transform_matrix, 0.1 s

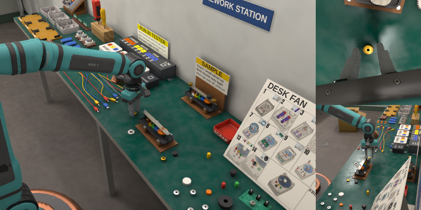R 613 -114 824, 0 0 -100, -99 -11 0, 30. Camera -124 -869 1639, 61 52 -60, 64 -76 0
matrix: 0.109 -0.994 -0.004 0.613 -0.994 -0.109 0.004 -0.114 -0.004 0.003 -1.000 0.824; gripper: 0.030

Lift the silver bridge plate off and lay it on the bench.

matrix: 0.048 -0.999 0.001 0.606 -0.999 -0.048 -0.003 -0.139 0.003 -0.001 -1.000 0.867
